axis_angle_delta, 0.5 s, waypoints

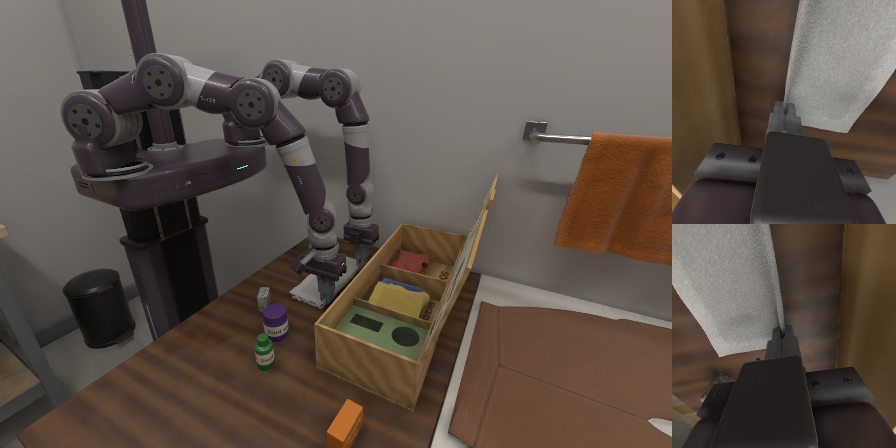R 434 39 27, 3 2 -100, 100 0 3, 5. L 436 241 27, 6 1 -100, -100 2 -6, 5. Base. Camera 793 -530 532, -46 79 -41, 87 50 -1

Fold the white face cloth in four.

right position: 0.2 0.0 -0.2; rotation: -0.02 -1.00 -0.01 0.9; gripper: 0.0
left position: 0.2 0.0 -0.2; rotation: 0.69 -0.71 0.11 0.3; gripper: 0.3
base: 0.0 0.0 0.0
